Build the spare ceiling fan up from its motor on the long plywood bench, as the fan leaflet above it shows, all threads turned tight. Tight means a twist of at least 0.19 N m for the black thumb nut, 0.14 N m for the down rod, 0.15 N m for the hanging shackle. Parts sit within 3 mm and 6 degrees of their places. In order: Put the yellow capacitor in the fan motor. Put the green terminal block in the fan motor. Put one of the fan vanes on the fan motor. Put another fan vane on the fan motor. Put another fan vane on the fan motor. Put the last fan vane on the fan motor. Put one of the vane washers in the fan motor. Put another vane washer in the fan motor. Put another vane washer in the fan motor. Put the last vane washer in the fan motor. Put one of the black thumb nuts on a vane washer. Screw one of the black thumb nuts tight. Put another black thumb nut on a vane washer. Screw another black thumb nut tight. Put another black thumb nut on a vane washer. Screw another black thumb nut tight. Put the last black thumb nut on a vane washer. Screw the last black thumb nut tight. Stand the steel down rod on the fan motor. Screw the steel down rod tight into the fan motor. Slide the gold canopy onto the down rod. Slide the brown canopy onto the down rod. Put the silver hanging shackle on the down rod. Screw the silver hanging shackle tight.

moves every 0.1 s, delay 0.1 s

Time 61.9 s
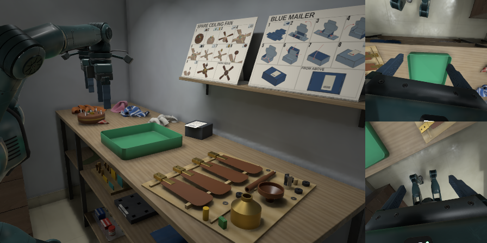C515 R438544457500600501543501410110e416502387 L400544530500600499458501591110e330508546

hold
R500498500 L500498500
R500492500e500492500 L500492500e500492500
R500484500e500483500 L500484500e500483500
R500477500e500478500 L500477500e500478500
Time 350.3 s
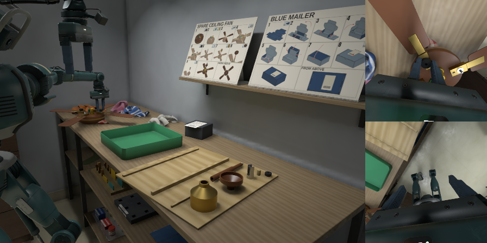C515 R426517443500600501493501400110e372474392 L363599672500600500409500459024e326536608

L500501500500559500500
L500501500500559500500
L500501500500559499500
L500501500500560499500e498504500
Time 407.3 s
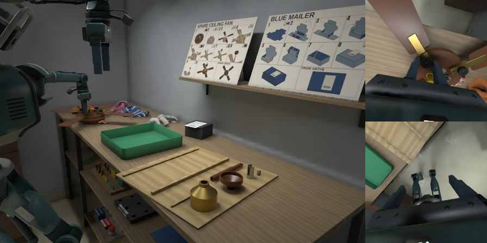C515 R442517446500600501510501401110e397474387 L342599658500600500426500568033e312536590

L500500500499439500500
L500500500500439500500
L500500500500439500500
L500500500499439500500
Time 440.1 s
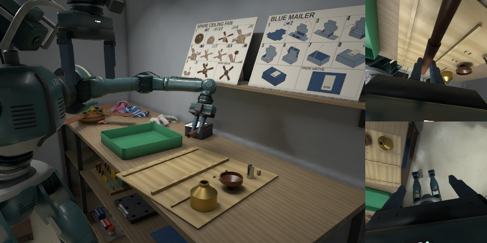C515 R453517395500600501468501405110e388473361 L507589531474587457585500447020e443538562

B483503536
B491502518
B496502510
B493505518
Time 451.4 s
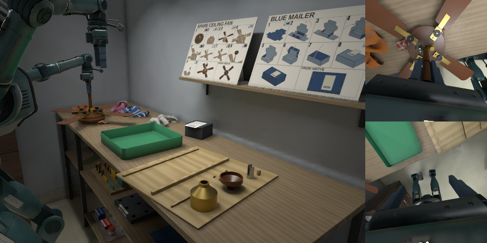C515 R422517506500600501545501411110e401473435 L346571676500600500512500401021e302533618

L500500500500529500500e499497499
L500500500500549500500
L500500500500557500500
L500500500501558500500
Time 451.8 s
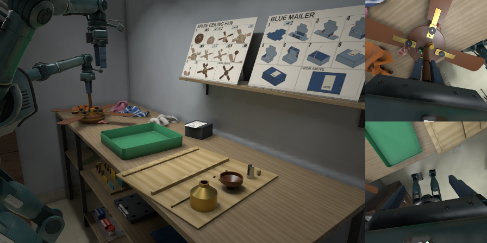C515 R422517506500600501545501411110e401474435 L346571676500600500474500403020e302532618

L500500500501559499500
L500500500500559499500
L500500500500559500500e499496499
L500500500501559500500
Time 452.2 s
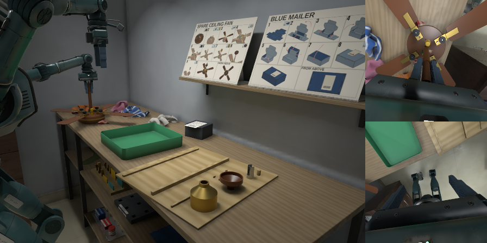C515 R422517506500600501545501411110e401474435 L346571676500600500406500466020e302532618

L500500500500559500500
L500500500500559500500
L500500500500559500500
L500500500500559500500
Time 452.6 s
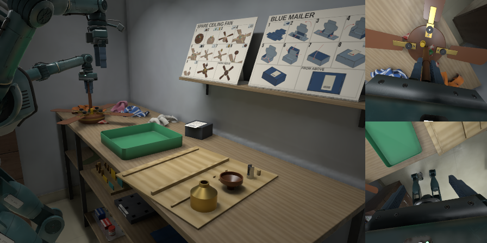C515 R422517506500600501545501411110e401474435 L346571676500600500408500540020e301532618

L500500500501559500500
L500500500501559499500e497498500
L500500500500559500500
L500500500500559500500
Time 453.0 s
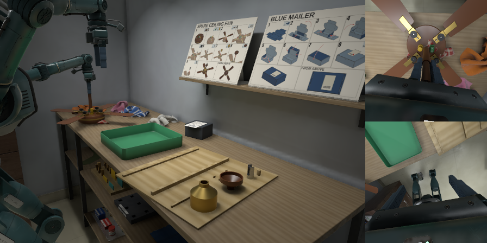C515 R422517506500600501545501411110e401474435 L346571676500600500471500596020e301532618

L500500500501559500500
L500500500501559500500
L500500500501559500500
L500500500500559500500e499496499
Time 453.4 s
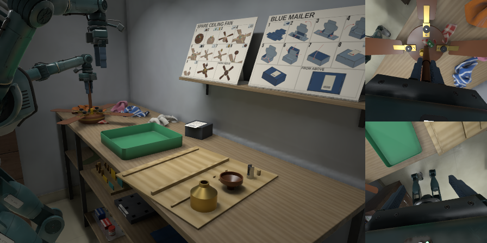C515 R422517506500600501545501411110e401474435 L346571676500600500554500584020e301532618

L500500500500559500500
L500500500500559499500
L500500500501559499500
L500500500501552499500
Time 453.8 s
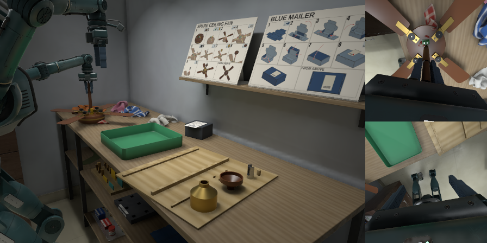C515 R422517506500600501545501411110e401473435 L346571676500600500600500503020e301531618

L500500500500530500500
L500500500500510500500
hold
hold
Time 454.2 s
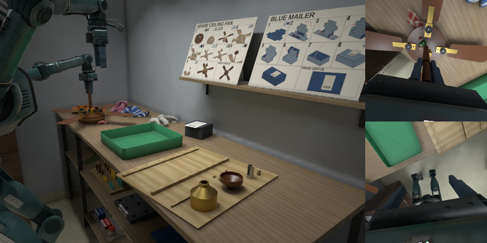C515 R422517506500600501545501411110e401473435 L346571676500600500594500466020e301532618

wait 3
L501500500
hold
hold
L501500500500500500510
L501500500500500500508
L500500500
hold
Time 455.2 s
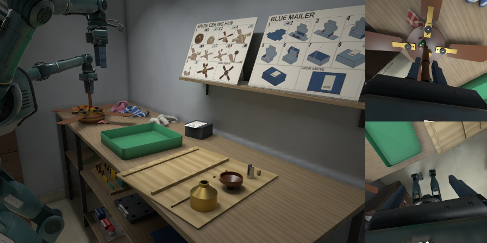C515 R422517506500600501545501411110e401473435 L346571676500600500594500466028e301532618

L499500500500493500500
L500500500500471500500
L500500500500451500500
L500500500500442500500e500498500
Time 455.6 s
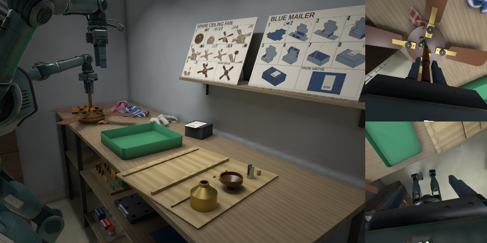C515 R422517506500600501545501411110e401473435 L346571676500600500599500483028e301532618

L500500500499441500500
L500500500499440500500
L500500500500440500500
L500500500500440500500
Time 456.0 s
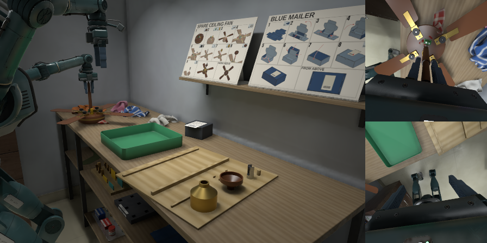C515 R422517506500600501545501411110e401474435 L346571676500600500569500572028e301532618

L500500500500441500500
L500500500499441500500e501499500
L500500500499440500500
L500500500500440500500
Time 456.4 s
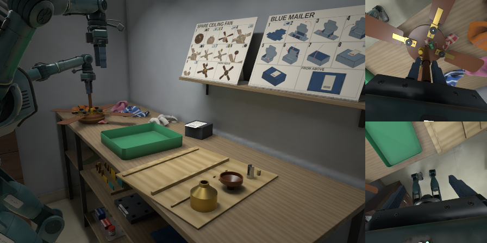C515 R422517506500600501545501411110e401473435 L346571676500600500490500599028e301532618

L500501500500441500500
L500500500499441500500e500498499
L500500500499440500500
L500499500500440500500
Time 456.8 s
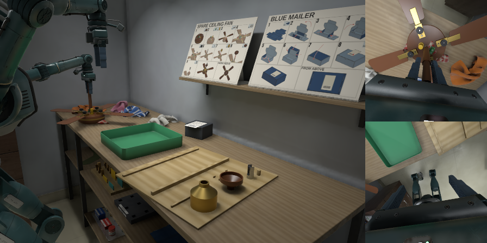C515 R422517506500600501545501411110e401474435 L346571676500600500417500556028e302532618

L500500500500440500500
L499500500499441500500
L500500499499441500500e501498501
L500500500500440500500
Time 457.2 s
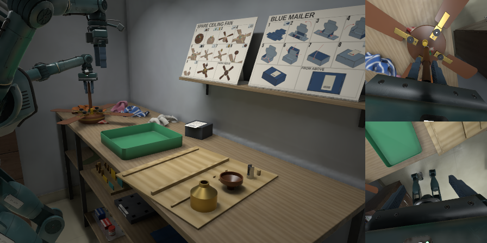C515 R422517506500600501545501411110e401474435 L346571676500600500401500483028e302533618

L500500500500440500500
L500501500500441500500
L501500500500441500500
L500500500499440500500
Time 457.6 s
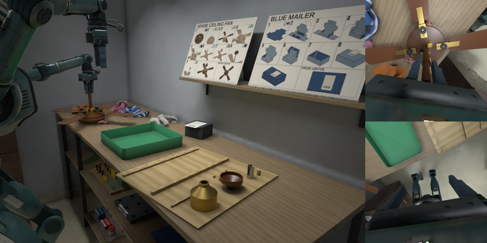C515 R422517506500600501545501411110e401474435 L346571676500600500450500414028e301533618

L500500500499447500472e500498499
L500500500500469500500
hold
hold
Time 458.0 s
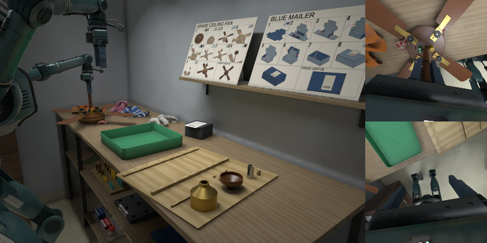C515 R422517506500600501545501411110e401473435 L346571676500600500517500402021e302532618

L500500500500508500500
L500500500500529500500
L500500500500549500500
L499500500501558500500
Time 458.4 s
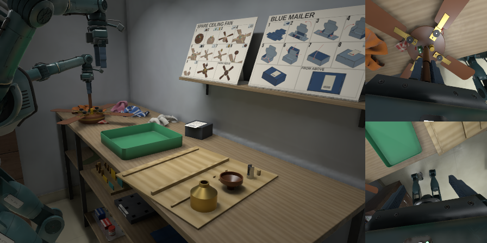C515 R422517506500600501545501411110e401473435 L346571676500600500500500400020e302532618

L499500500501560500500
L500500500501560500500
L500500500500559500500e499496499
L500500501500559500500
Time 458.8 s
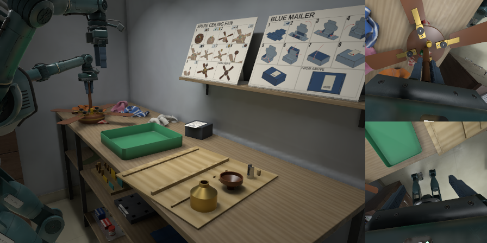C515 R422517506500600501545501411110e401473435 L346571676500600500418500443020e301532618

L500500501501560499500
L500500501501560499500
L501500501501560500500
L501500501500560500500
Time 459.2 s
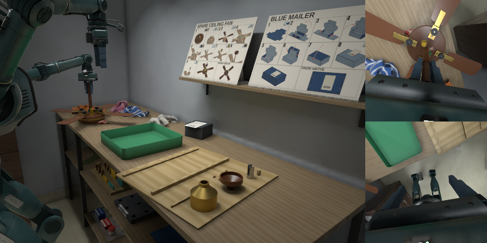C515 R422517506500600501545501411110e401473435 L346571676500600500401500516020e301532618

L501500501500559499500
L501500501501559499500
L501500501501560499500e499497500
L502500500501560500500
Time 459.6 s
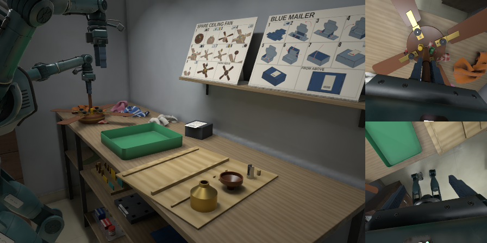C515 R422517506500600501545501411110e401473435 L346571676500600500458500591020e301532618

L502500500501560500500
L502500500500560500500
L502500500500560499500
L502500499500560499500
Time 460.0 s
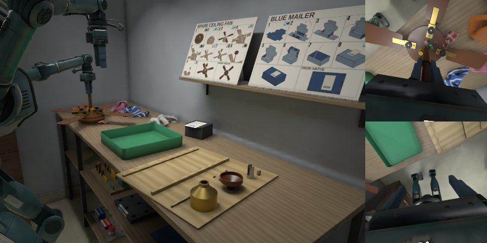C515 R422517506500600501545501411110e401474435 L346572676499600500533500595020e301532618

L502500499500560499500e498496499
L502500499501560500500
L501500499501560499500
L501500499500560499500
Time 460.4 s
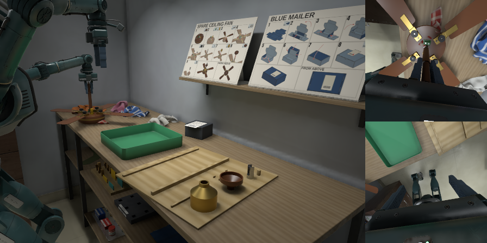C515 R422517506500600501545501411110e401473435 L346572676499600500597500525020e301531618

L501500499500552500500
L501500499500531500500
hold
hold
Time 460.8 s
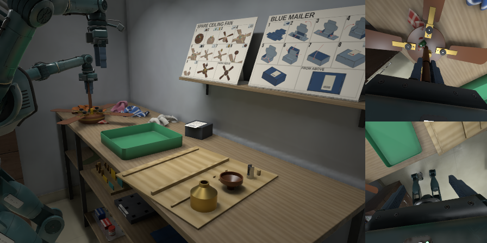C515 R422517506500600501545501411110e401473435 L346572676500600500594500466020e301532618

L500500499500500500510
L500500499500500500508
L500500499500499500500
L500500500499482500500
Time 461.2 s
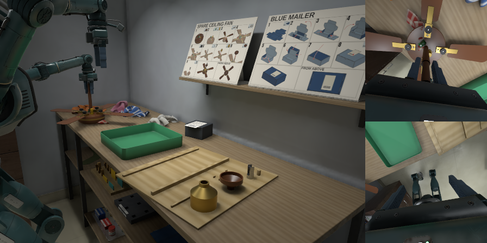C515 R422517506500600501545501411110e401473435 L346572676500600500594500466030e301532618

L500500500499459500500
L500500500500445500500
L500500500500441500500e499497500
L500500500500440500500
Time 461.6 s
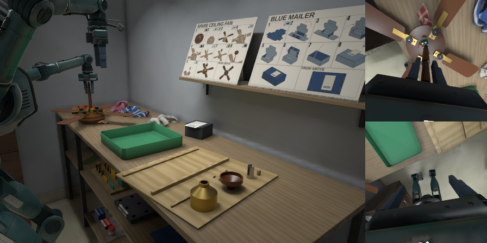C515 R422517506500600501545501411110e401473435 L346572676500600500597500525028e301532618

L500499500500440500500
L500500500499440500500
L500500500499441500500
L500500500500441500500
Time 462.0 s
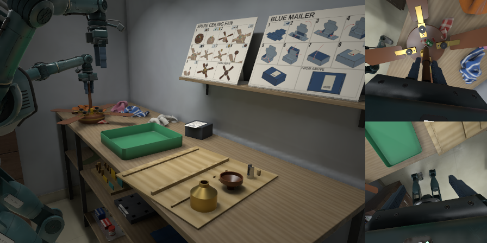C515 R422517506500600501545501411110e401473435 L346571676500600500552500585028e301532618

L500500500500441500500
L500500500499440500500e501498500
L500500500499440500500
L500500500500440500500
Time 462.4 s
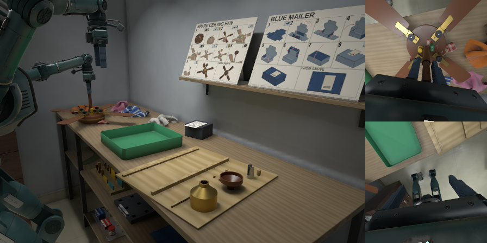C515 R422517506500600501545501411110e401473435 L346571676500600500458500591028e301532618

L500501500500441500500
L500500500499441500500
L500500500499440500500
L500500500500440500500e499498500
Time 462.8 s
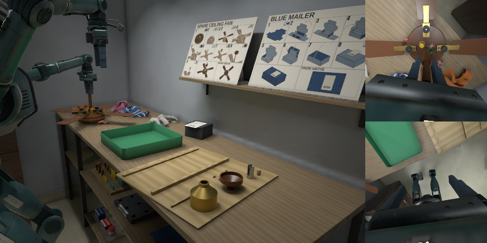C515 R422517506500600501545501411110e401473435 L346571676500600500404500526028e302533618

L500500500500441500500
L500500500499441500500
L500500500499440500500
L500500500500440500500
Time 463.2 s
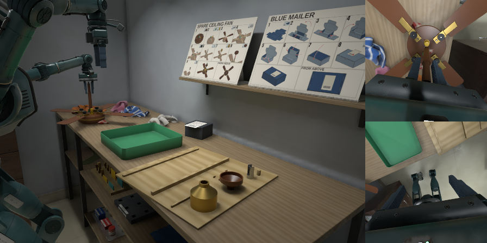C515 R422517506500600501545501411110e401473435 L346572676500600500412500452028e301532618

L499500500500440500500
L499500500500440500500e500498501
L500500500499442500472
L500500500500458500500
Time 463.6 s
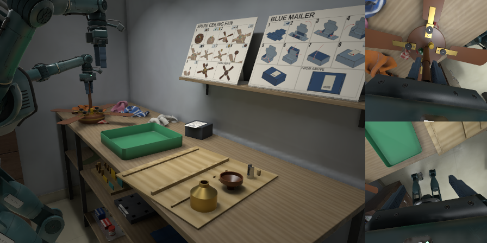C515 R422517506500600501545501411110e401474435 L346572676500600500491500400028e301533618

L501500499500481500500
L500500500
L500500500500501500500
L500500500500518500500
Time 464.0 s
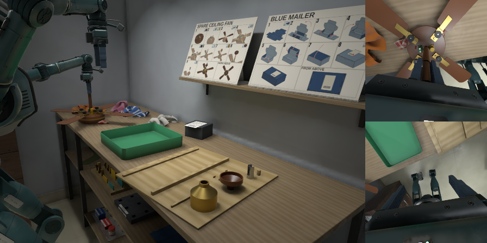C515 R422517506500600501545501411110e401474435 L346571676500600500518500402021e301533618

L500500500500541500500
L500500500500555500500
L500500500500559500500e499496499
L500500500501560500500
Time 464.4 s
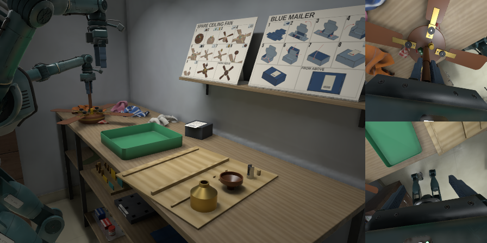C515 R422517506500600501545501411110e401473435 L346571676500600500459500409020e302532618

L500500500501560500500
L500500500500559500500
L500500500500559500500
L501500500500560499500
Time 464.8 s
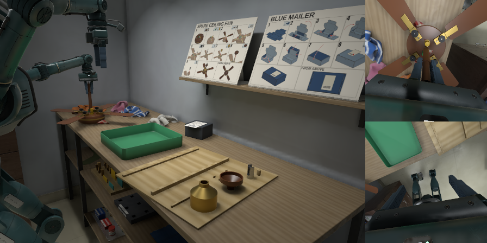C515 R422517506500600501545501411110e401473435 L346572676500600500404499472020e301532618

L501500500500560499500
L501500500501560499500
L501500500501560499500e498497500
L501500500500559500500
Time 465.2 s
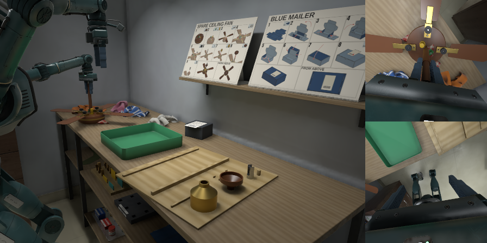C515 R422517506500600501545501411110e401473435 L346572676500600500417500556020e301532618

L501500500500559500500
L501500500500560500500
L501500500500560499500
L501500500500560499500
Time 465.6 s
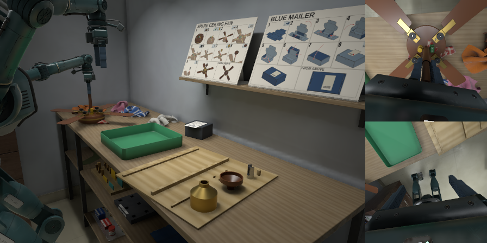C515 R422517506500600501545501411110e401474435 L346572676499600500490500599020e301532618

L501500500501560499500e499498501
L501500500501560500500
L501500500501559500500
L501500500500559499500
